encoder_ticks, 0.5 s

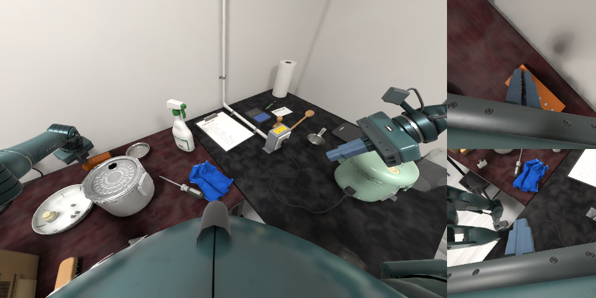R joints 85 97 -83 122 -49 68 -63, 336 -287 296, 11 70 -71, 99 -17 -1, 0. L joints 65 46 -82 31 -114 56 59, 559 619 45, 17 39 -90, 90 -43 -2, 4. Torso joints 403. Base. Head -2 47. Camera 109 -3 580, 68 -3 -74, -4 -100 0
3017,3153,1109,3433,1491,2825,1336,0,2788,2574,1120,2402,753,2686,2717,4,403,0,0,2048,2020,2587

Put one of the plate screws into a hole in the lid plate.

3017,3154,1109,3433,1491,2825,1336,3,2813,2619,1116,2482,739,2727,2745,5,403,0,0,2048,2019,2587
